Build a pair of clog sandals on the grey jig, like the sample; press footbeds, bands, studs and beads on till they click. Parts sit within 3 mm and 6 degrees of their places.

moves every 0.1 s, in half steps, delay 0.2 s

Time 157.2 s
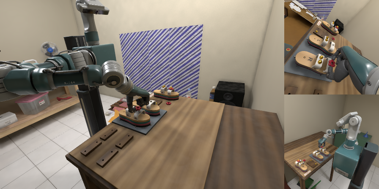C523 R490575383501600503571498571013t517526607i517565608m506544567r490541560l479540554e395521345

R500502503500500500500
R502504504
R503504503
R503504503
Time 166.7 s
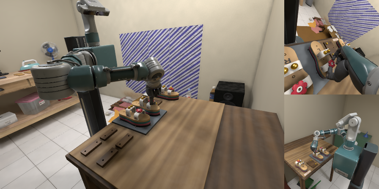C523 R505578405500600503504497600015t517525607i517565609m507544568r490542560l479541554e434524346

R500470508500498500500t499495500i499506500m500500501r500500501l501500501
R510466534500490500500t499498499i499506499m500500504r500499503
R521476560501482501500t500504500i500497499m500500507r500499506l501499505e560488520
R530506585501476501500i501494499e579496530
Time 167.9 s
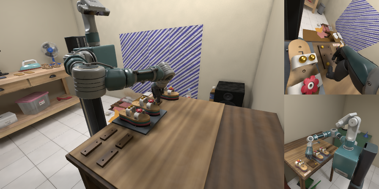C523 R513587427499600505481495598013t517527606i518565607m507544574r490541566l479539559e456529356

R499500501t500499501i499504501m500500501r500500501l500500501
Ri499503501
Rr500500501
R497502506e500496500
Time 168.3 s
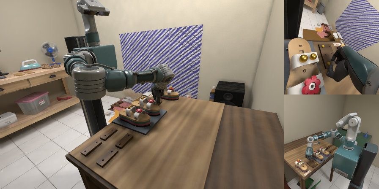C523 R513589427499600505481495598008t518531606i518563607m507544574r490540566l478539559e456530356

R496510510e501500501
R496516513e501506501
R497522509e501512501
R500520503e501510501
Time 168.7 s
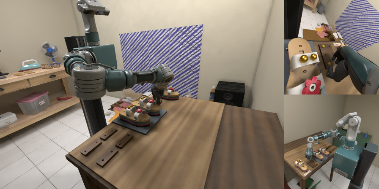C523 R513590428499600505482495598010t517529606i517565608m507544574r490540566l478539560e456530356

R500518500
R499514501t500505501i501495500
R497510503
R497510503i501495500
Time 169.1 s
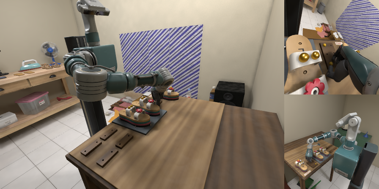C523 R513594428499600505482495598010t517529606i517565608m507544574r490540566l478539560e456532356

R499510504t500503500i500495500
Ri500495500
Ri500495500
Rt500499500i500499500
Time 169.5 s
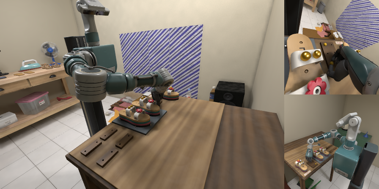C523 R513594428500600505482495598004t517532606i518560608m507544574r490540566l478539560e456532356

Rt500501499i500499499m500500498r500500498l501500498
Rm500500497r500500497
Rt500502500i500498500m500500497r500500497l501500497
R497504503m500500497r500500497
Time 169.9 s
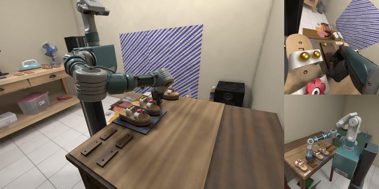C523 R513594428499600505482495598003t517532605i519557607m507544574r490540566l478539559e456532356

R497500503m500500497r500500497l500500498
R497494503
R497486503m500500498r500501498l500501498
R499478501t501502500i501497499
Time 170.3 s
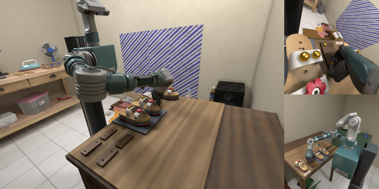C523 R513594428499600505482495598002t517534605i518557607m507544569r490540562l479539556e456532356

R499472501
R496462496t500502499
R491444486500498500500i500497499e487470491
R480430465500494500500e472464483
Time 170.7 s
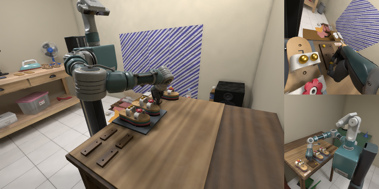C523 R513590428499600505481495598002t518533606i519557608m507544568r490541560l479540554e456531356

R468426440500488500500e455464478
R456434415499486501500
R448446400499484501500
R445464392499482501500
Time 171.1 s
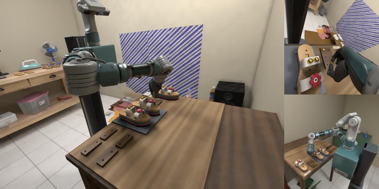C523 R508576418499600505476495597002t518534606i518557608m507544568r490541560l479541554e447522351

R445478389499480501500e431496477
R447494396499482501500e437494483
R453506410499484501500
R465518432499488501500
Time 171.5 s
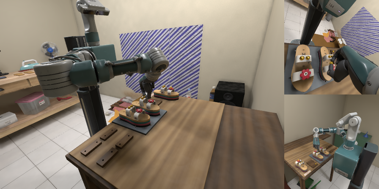C523 R497569396499600505464495593002t518534606i518557608m507544568r490541560l479541554e432521346

R479522458499492501500
R489522479499496501500
hold
hold
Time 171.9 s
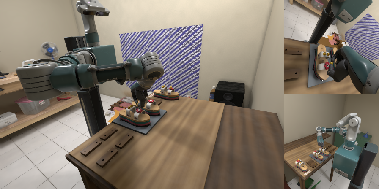C523 R490571384498600505458494590002t518534606i518557608m507544568r490541560l479541554e427523345

hold
R502500504
R505502507
R505504507
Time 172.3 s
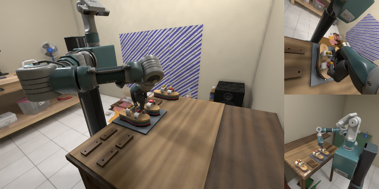C523 R490573383498600505457495590002t518534606i518557608m507544568r490541560l479541554e427523345

hold
R500502506
R500502506
R500504506
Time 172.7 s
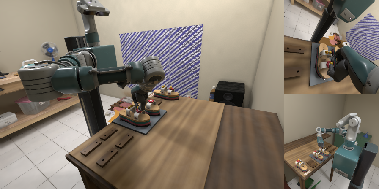C523 R491574383498600505457495590002t518534606i518557608m507544568r490541560l479541554e427524345

hold
R499504504
R499504504
hold
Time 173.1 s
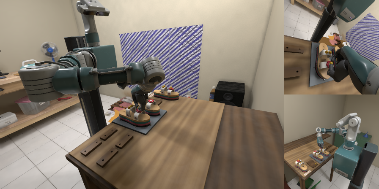C523 R491575384498600505457495590002t518534606i518557608m507544568r490541560l479541554e428524345

hold
hold
R500500503t501507497i502492495
R500502503t501508496i502491495
Rt500503499i500497499
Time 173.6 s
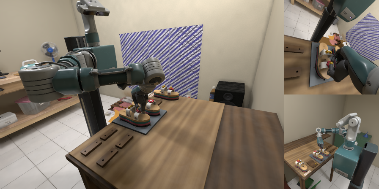C523 R491575384498600505457495590002t518534606i519557608m507544568r490541560l479541554e428524345

R499502501t500499500i499501500
Rt500498500i499502500
Rt500497500i500503500
R499488504t500497501i500503500
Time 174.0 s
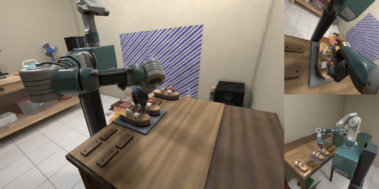C523 R491576384498600505457495590003t518533606i518558608m507544568r490541560l479541554e428524345

R499478504t500503500i501497499m499500507r500499506l500499505
R500480503499500499500t500505500i500496500
R499490501496500499500m500500505
R499498501494500497500t500504500
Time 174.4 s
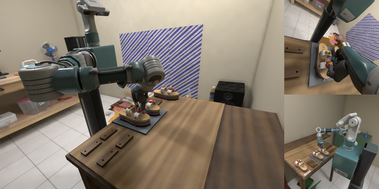C523 R491573384498600505457495590003t518532607i519559608m506543571r490540563l478540557e428524345

R499500501494500497500
R500502503t500499499i500499499
R500506503496500499500t501505496i502492495m500500499r500501499l501500499
R500514503t499500500i500500499m499500500r500501500l501500500
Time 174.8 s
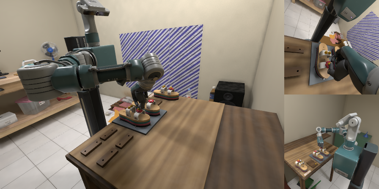C523 R491573383499600501457499590000t518537606i518556608m507543574r490540566l478539559e427523345

R499522501t500503499i500497499e500502500
R497526503t500499502i499504502m500500501r500500501
R497534503t500498503i499504503
R499536501i499505504
